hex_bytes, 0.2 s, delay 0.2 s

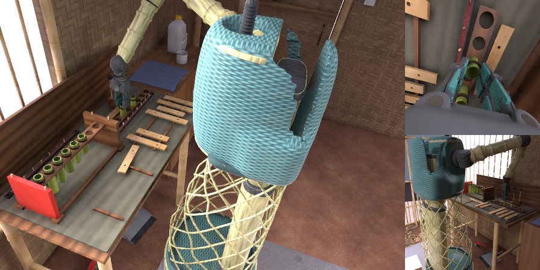R -334 979 1394, 1 100 0, -95 1 33, 29. Base. Camera 1084, 6 64 77, 99 -10 0

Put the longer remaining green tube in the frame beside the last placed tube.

8107F66B4800800800CB7800800800
